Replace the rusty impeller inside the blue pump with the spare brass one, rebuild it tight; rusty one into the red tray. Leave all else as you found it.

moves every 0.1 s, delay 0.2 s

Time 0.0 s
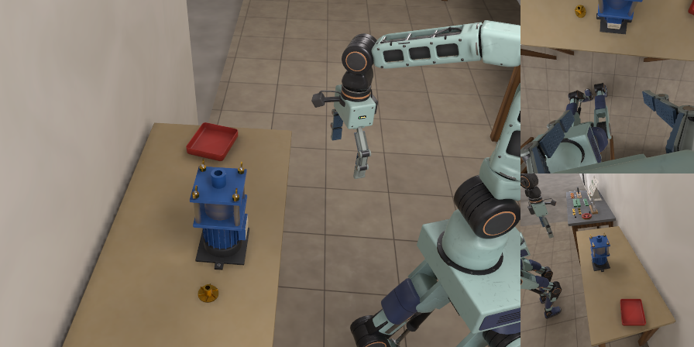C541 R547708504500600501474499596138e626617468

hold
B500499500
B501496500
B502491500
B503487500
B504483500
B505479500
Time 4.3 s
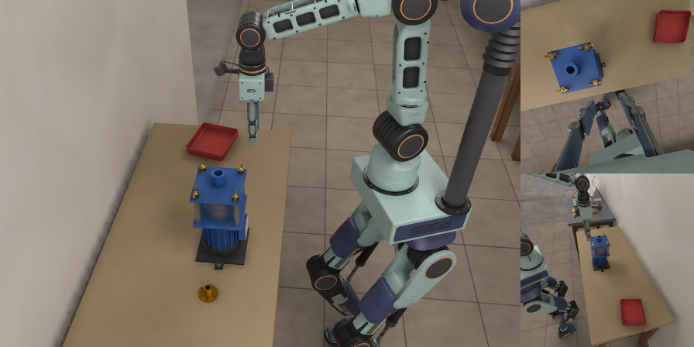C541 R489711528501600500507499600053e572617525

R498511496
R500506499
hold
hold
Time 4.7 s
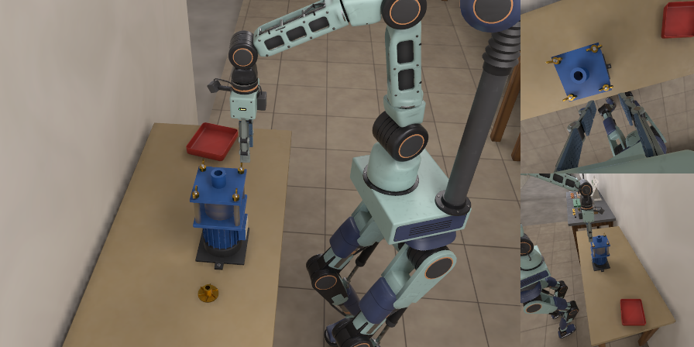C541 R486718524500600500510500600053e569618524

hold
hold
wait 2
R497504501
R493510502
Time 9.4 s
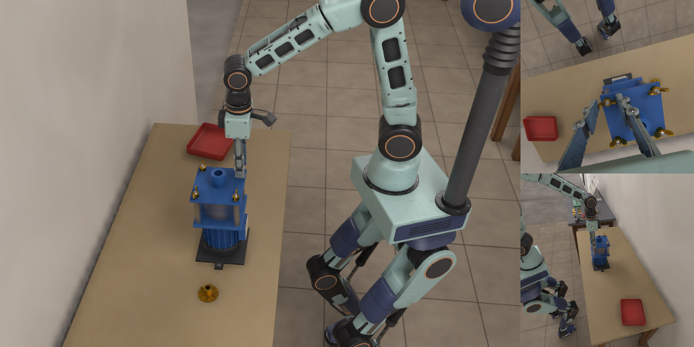C541 R482732525500600500495500400040e560620529

R501502500500491499500e497504523
R501502500500491499500e497504523
R501502500500491500500e497505524
R501503500500486499500e494509535
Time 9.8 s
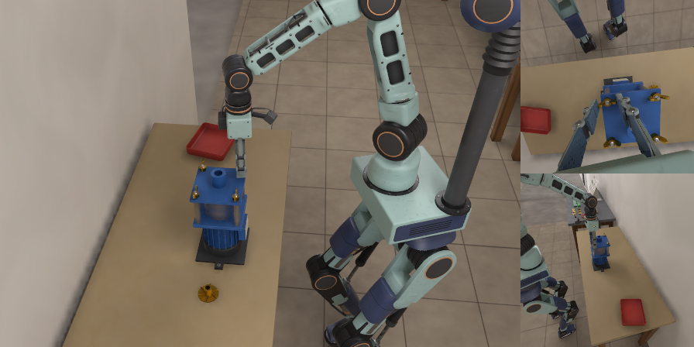C541 R482732525500600500508500400040e559621538

R502503500500479499500e490518550
R501503500500478499513e489523554
R501502500499488500500
R500502499499496500500e496506513
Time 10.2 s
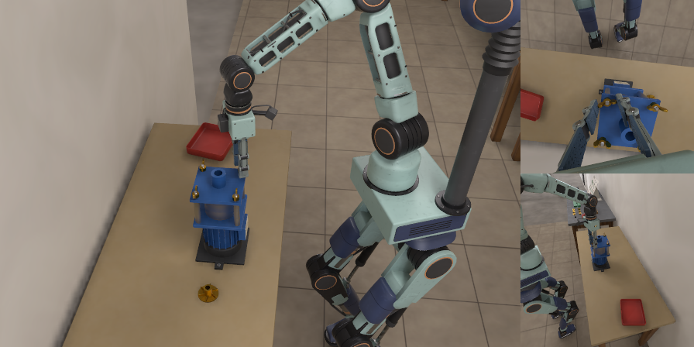C541 R482731525500600500532501405040e557625553

hold
R500500500500505499500e498502504
R500500500500521500500e499501501
R500500500500537500500
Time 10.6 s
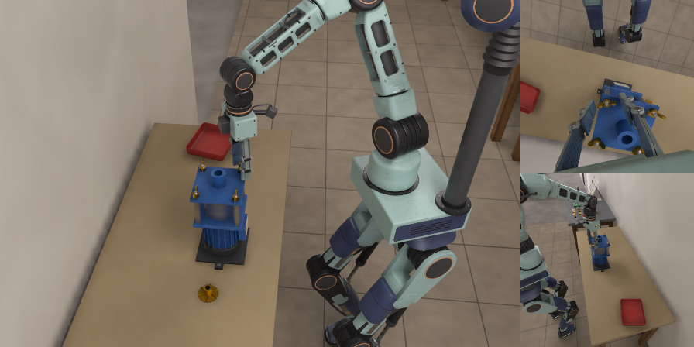C541 R482732525500600500538500408053e555629562

R500500500500547500500
R500499500501551501500
R500500500501555501500
R500500500500555500500
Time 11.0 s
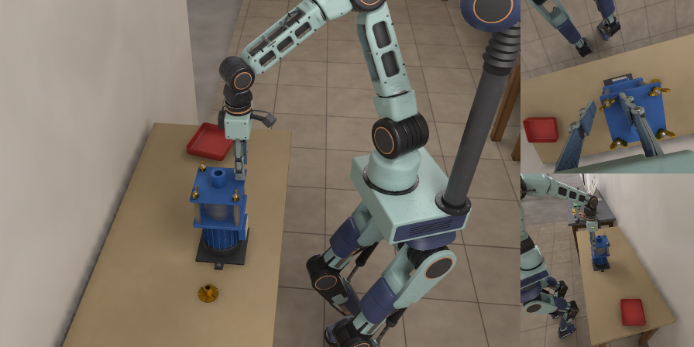C541 R482732525500600500482500402053e556627558

R499499500500554500500
R499499501501553501500
R500500500501554501500
R500500500500554500500
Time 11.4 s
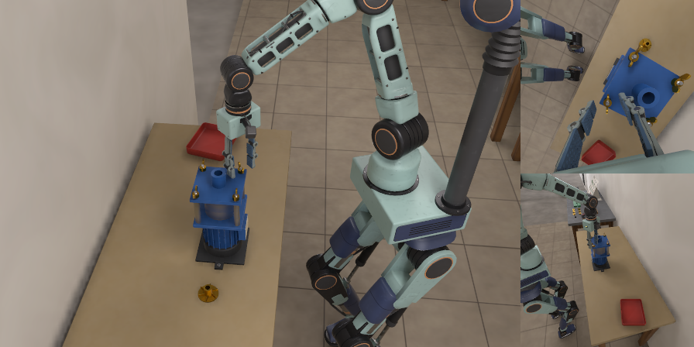C541 R482732525500600500415500447053e558623548

R500500500500554500500
R500500500500554500500
R501500500500555500500
R500500501501555500500
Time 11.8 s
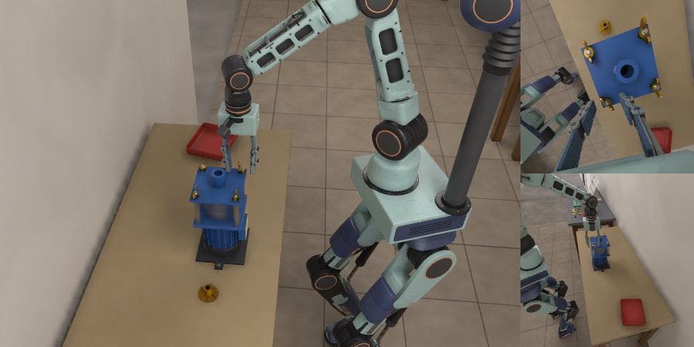C541 R482732525500600500403500525053e559622541

R500499500501554500500
R500499499500554501500
R500500500500554501500
R500500500500554500500
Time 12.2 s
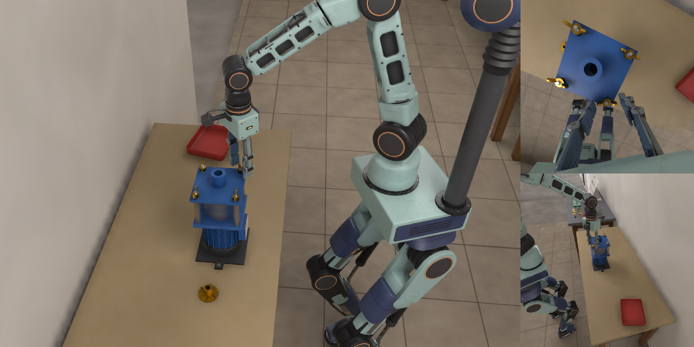C541 R482732525500600500453500588053e559621537

R499500500500554500500
R500500500500554500500e500500499
R500500500500554500500
R500500500500554500500
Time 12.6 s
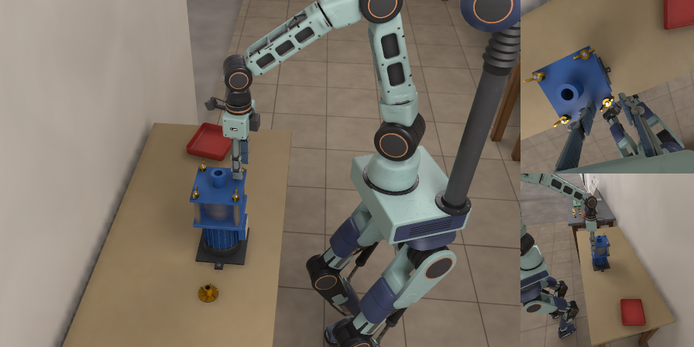C541 R482732525500600500542500591053e560620534

R500500499501554500500
R500500500501553500500
R500500500500554500500
R500500500500555501500
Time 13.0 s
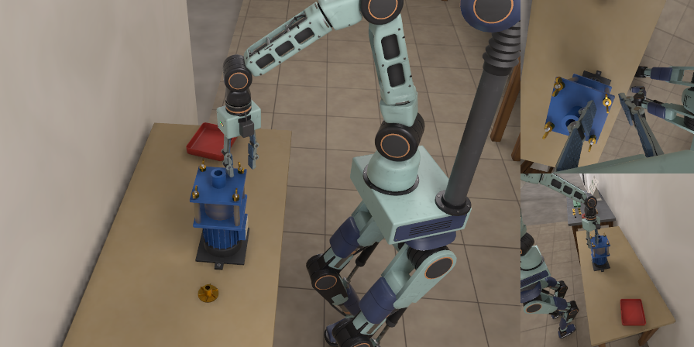C541 R482732525500600500591500541053e559620533

R500500500500555501500
R500500500500553500500
R500500500500554500500
R500500500500552500500
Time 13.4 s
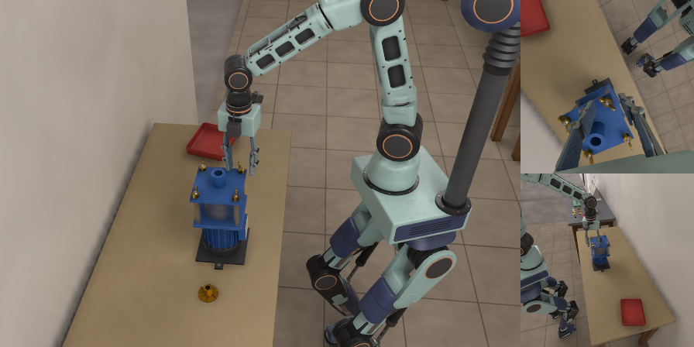C541 R482732525500600500592500461053e560620531

R500500500500546500500
R500500500500534500500
R500500500500518500500
hold
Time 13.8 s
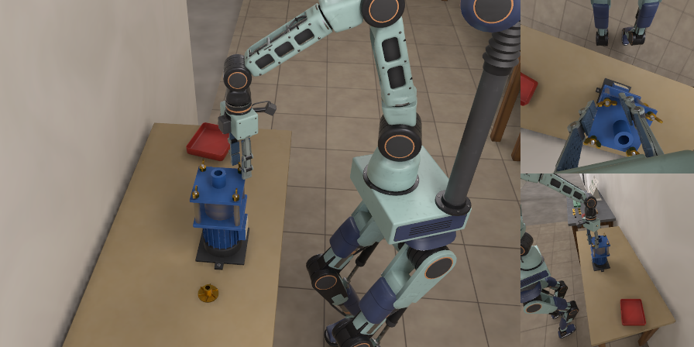C541 R482732525500600500543500410053e560620529

hold
R500500500501500500476
hold
hold
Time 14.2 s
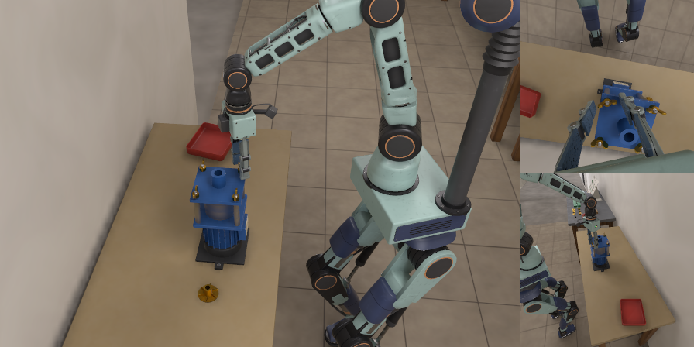C541 R482732525500600500534500406053e560620529

hold
hold
hold
hold
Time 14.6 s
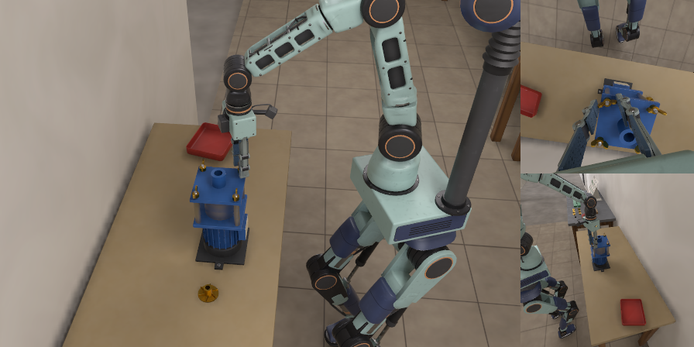C541 R482732525500600500534500406040e560620529

hold
R500500500499482500500
R500500500499464500500e500501506
R500500500500454500500
R500500500499449499500
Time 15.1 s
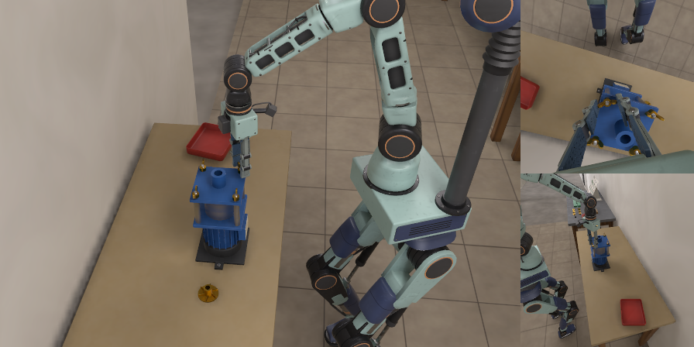C541 R482732525500600500551500414040e560620529

R500500500499447499500
R500500500500446499500
R500500500500445499500
R500500500500445499500
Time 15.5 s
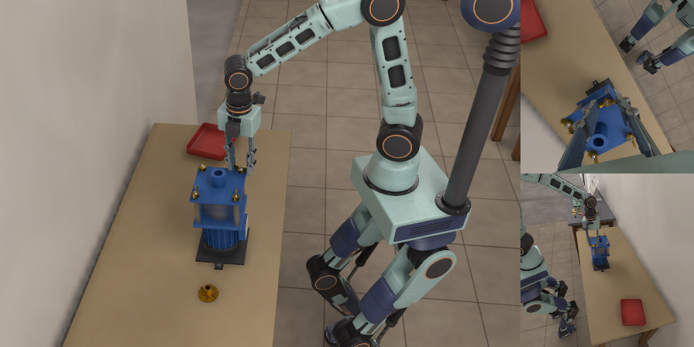C541 R482732525499600500596501473040e560620531

R500500500500447499500
R500500500500446499500e498501507
R500500500500445499500
R500500500500445499500
